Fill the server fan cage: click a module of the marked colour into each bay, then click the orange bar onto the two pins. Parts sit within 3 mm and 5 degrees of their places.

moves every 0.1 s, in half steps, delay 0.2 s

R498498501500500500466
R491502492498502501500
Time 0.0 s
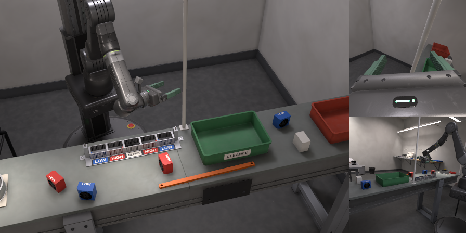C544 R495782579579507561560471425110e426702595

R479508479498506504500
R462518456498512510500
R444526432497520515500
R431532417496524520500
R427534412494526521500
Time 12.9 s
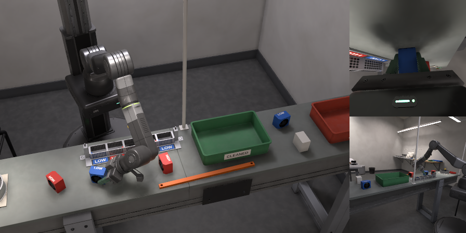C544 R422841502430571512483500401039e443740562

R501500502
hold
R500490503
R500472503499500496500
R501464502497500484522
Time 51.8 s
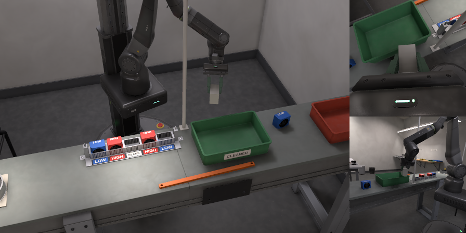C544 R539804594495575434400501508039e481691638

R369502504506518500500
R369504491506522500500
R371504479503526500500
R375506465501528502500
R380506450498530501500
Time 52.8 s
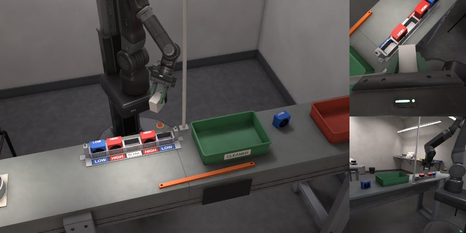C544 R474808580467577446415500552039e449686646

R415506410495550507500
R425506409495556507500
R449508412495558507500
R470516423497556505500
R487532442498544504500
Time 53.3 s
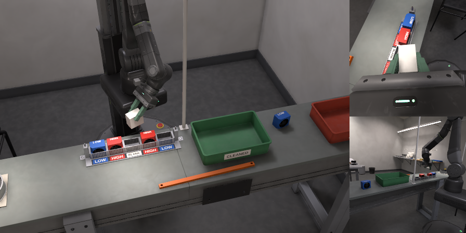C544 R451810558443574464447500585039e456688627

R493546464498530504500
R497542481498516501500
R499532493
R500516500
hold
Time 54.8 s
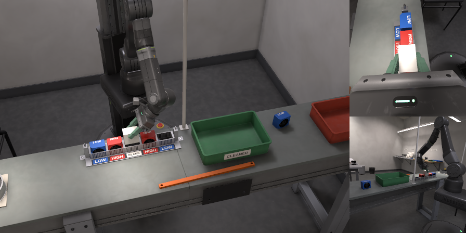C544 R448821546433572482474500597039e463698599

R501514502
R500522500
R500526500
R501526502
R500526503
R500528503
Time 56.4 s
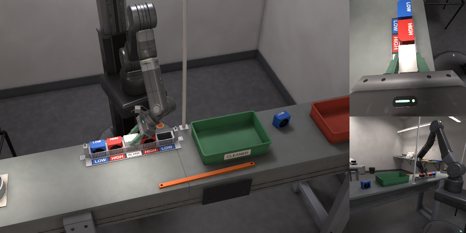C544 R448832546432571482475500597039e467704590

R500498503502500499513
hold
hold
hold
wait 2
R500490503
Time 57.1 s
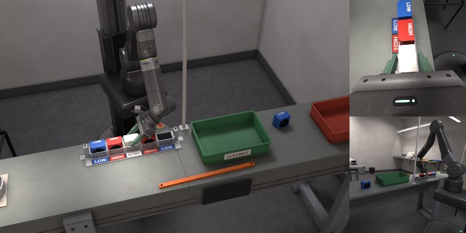C544 R448832546432571482475500597052e467704590

R500474503500498500500
R500454516499492498524
R502438533499480498500
R505436551499466498500
R507450570502454499500
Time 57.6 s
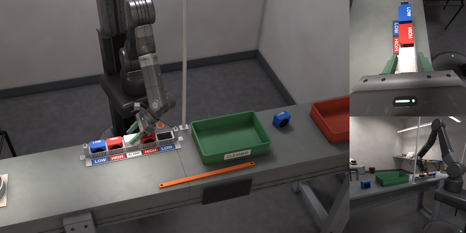C544 R448826547433572481472500596052e465700595

R522466581502446499500
R543476584502442499500
R566484580500444500500
R584492576500446500500
R598496571500450500500
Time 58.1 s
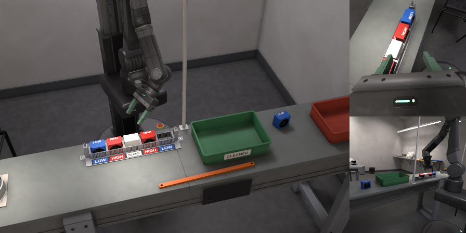C544 R454814565448573455434500575076e458688627

R604498566502454499500
R609502562502456499500
R610504558500456500500
R617504553498454501500
R621504546498452501500
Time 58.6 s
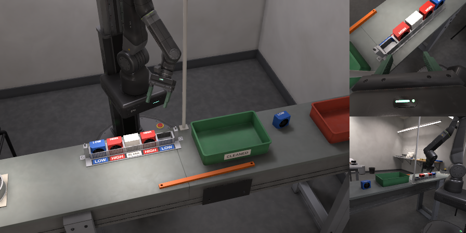C544 R479813584474572436407500538076e456686640

R625504538499450498500
R626504527496446498500
R625506514496444498500
R625506501496442498500
R619506488495442497500
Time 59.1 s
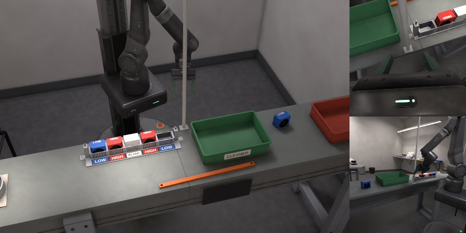C544 R511814596505570429400499493076e467688642

R614506476495442497500
R611508470496442495500
R613508469497442497500
R613506472499442498500
R615506475500442497500
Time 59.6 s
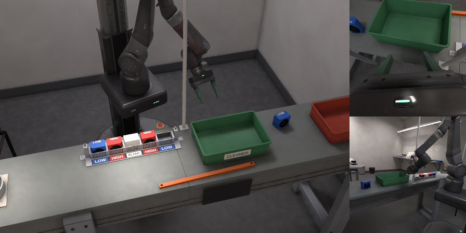C544 R542816593542567439418499443076e478691638

R615506478502442499500
R618506481503442503500
R618504481501442504500
R618504483501442504500
R619504485501442504500
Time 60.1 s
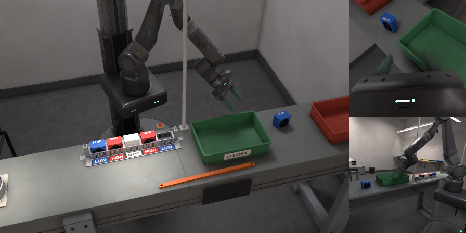C544 R573818587567567470460500409076e492697629

R619506485500442503500
R619508485501442502500
R616510485501442502500
R606512485500448500500
R589516487500456500500
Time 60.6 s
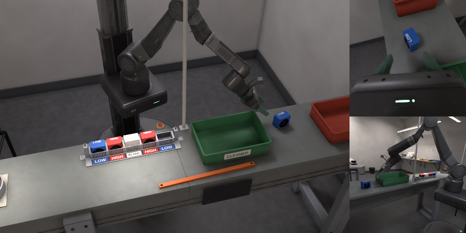C544 R604820585570571509513500401076e509710617

R560514490500468497500
R527510495500484497500
hold
R499500498
R499500498
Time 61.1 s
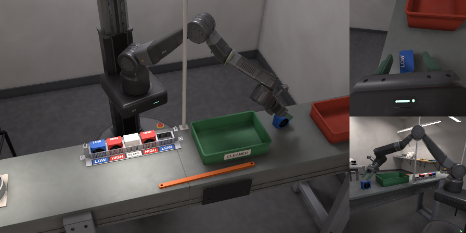C544 R624824582562571533546500411076e524728608

hold
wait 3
R497496500
hold
hold
hold
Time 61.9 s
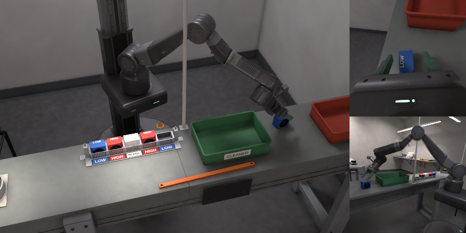C544 R624824582562571532546500411076e524728608

R494514505500502500500
R494532511498502501500
R495538510
R498534504500500500460
R498524501501500502460
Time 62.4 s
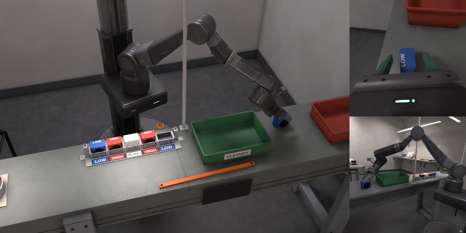C544 R624829583562572531545500411076e525729608

R498512501500500500460
hold
R497500500500500500460
R497498500500500500460
hold
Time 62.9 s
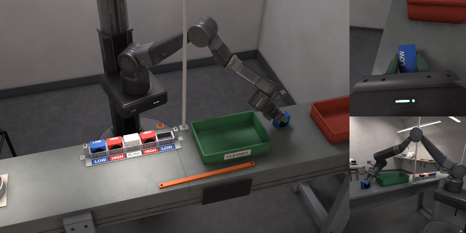C544 R624833583562572532545500411040e527732607

hold
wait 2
R497480503500502500500
R491458505
R477432517500508497500
R458420531502516496500
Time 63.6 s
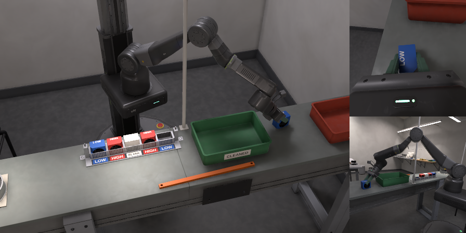C544 R624832583562572531545500411039e526731607

R436422545503524495500
R418438555503528495500
R405454558500530494500
R396466557502526496500
R387474550502520499500
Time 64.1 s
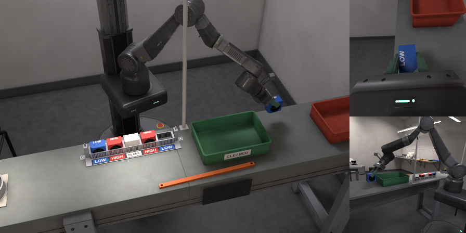C544 R611815592569569521529500404039e511711618

R383480542500516500500
R381484536498510501500
R379488530500506503500
R377492526501502504500
R375494523501500504500
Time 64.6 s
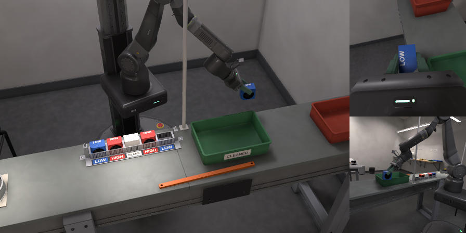C544 R581808605573567508511499401039e487694630

R375494520501498504500
R375494515500496506500
R373496509500494506500
R374496503500492503500
R376496493500490503500
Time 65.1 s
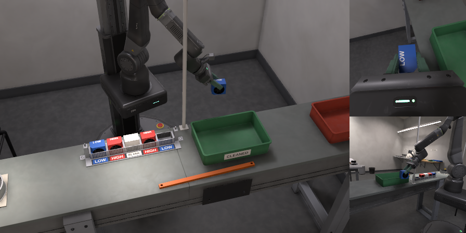C544 R548806611571570507510500401039e463687638

R376496485500486506500
R379494472498482507500
R383494458498480507500
R388496443500478506500
R396498431500478506500
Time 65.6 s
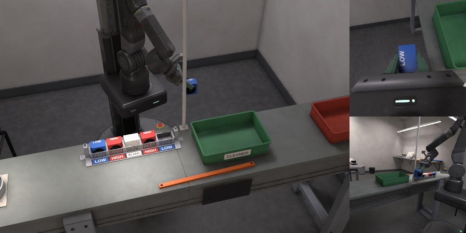C544 R514805609568572514521499402039e446686648

R409502415500480503500
R425506401501486502500
R450516387500496500500
R477524378500506497500
R501534375502514496500
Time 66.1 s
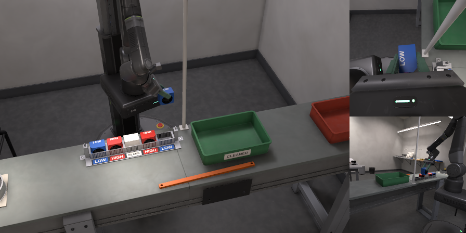C544 R488805590562574525537500407039e451687632

R513540380502516496500
R514544409500514497500
R509544440499510498500
R504536470499506498500
R501528492
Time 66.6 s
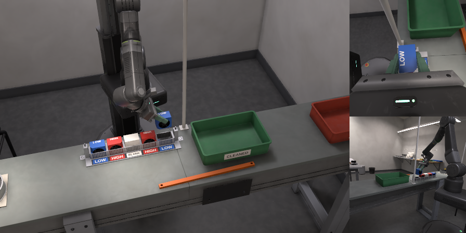C544 R487814561567572519527501404039e453695604

R499514498
R500504500
hold
hold
hold
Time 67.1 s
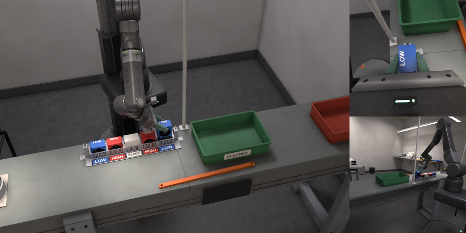C544 R488821557568572517525500403039e453698596

hold
hold
R501500502
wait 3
R501504502
R500512500
R500520500
R500524500
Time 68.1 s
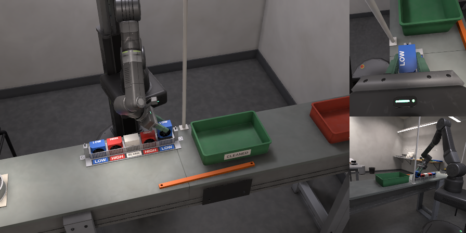C544 R488821556568572517525500403039e453699595

R500526503
R500528503
R500526503
R500532503
R500534503
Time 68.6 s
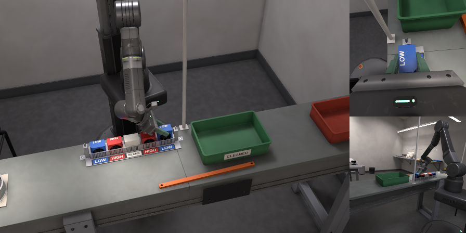C544 R488828556568571517525500403039e454702590

R500542503
R500530503
R500520503
R500510503
R500498503
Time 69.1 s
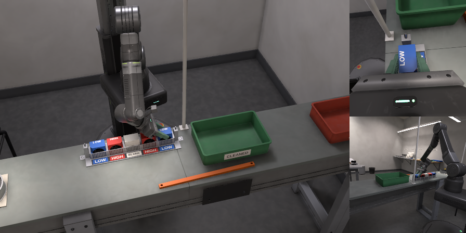C544 R488832556569571517525500403039e454705585

R500496503
hold
hold
R500498503500500500500
hold
hold
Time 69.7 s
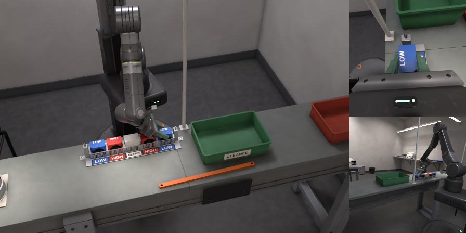C544 R488832556568571517525500403039e454705586

hold
R500498503500500500513
hold
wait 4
R500492500
R498472501500500503500
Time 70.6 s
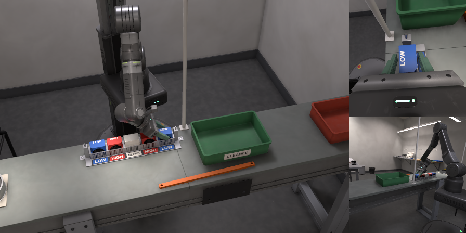C544 R488832556568571517525500403052e454705586

R500448500
R506426495500498500500
R517420483
R529434467
R544456447
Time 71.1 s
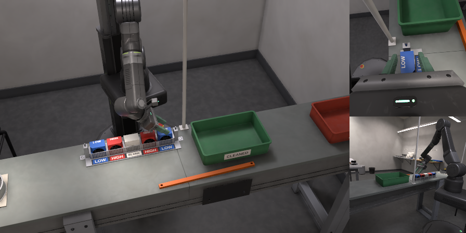C544 R489819555568572518525500403052e454699595

R558478426500498500500
R568492413
R574500408
R574500408498500501500
R572500409
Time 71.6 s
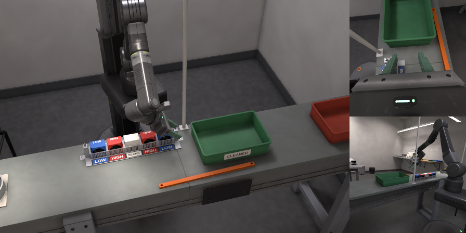C544 R503811537567572519527501404052e459701593

R571500408
R569504409497500500500
R563512420497498500500
R544520444
R524524469500500500500
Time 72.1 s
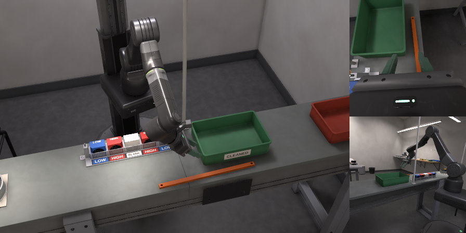C544 R523812512566573519528500404052e470713578

R511518488
R503512497
hold
R498502501
R498500501
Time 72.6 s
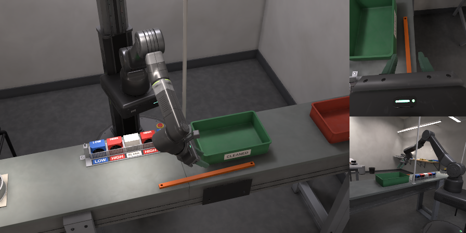C544 R528817506565573519528500404052e474721571

hold
R500506503
R500526503
R500546506498500501500
R500560506
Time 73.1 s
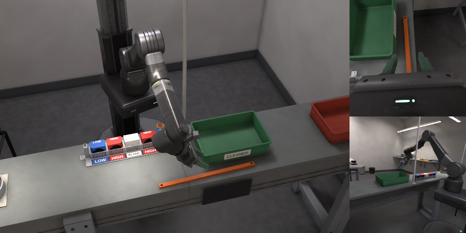C544 R528818506566573519528500404052e474722571

R501566504
R500574503
R498568504
R498548504498498501500
R500526503498498501460
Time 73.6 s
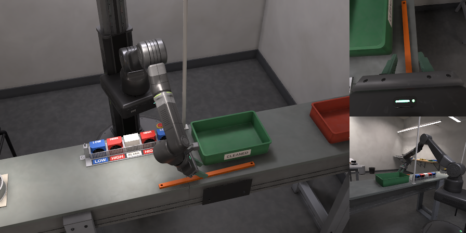C544 R528836506565573519528500404052e476729565

R501512502500500500460
R500506500500502500460
R498502501
R498498501500500500460
R500498503500500500475
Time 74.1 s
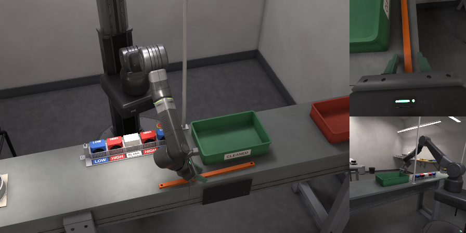C544 R528842506565574519528500404036e477733562

hold
hold
hold
R500478500
R497456503
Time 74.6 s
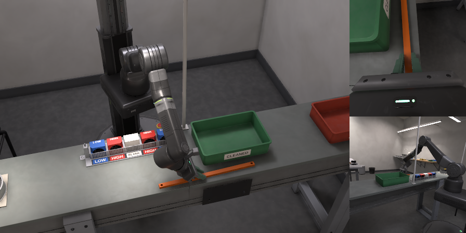C544 R527842507565574519528500404017e477733562

R488426508
R473408515500500497500
R453410525
R432426535
R416444540
